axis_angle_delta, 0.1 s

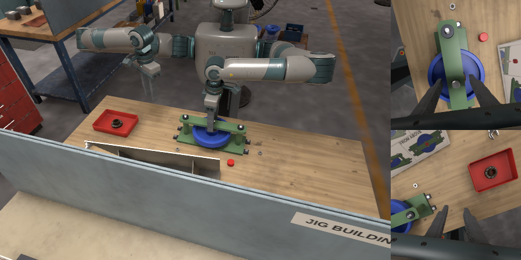R 437 -285 183, 0 0 -100, -60 -80 0, 40. L 490 -9 109, -1 0 -100, 99 -12 -1, 70. Base. Camera 1251 54 813, -70 -13 -70, -17 99 -1

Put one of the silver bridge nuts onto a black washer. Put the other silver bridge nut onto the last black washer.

right position: 0.0 0.0 0.0
left position: 0.0 0.1 1.8
base: 0.0 0.0 0.0
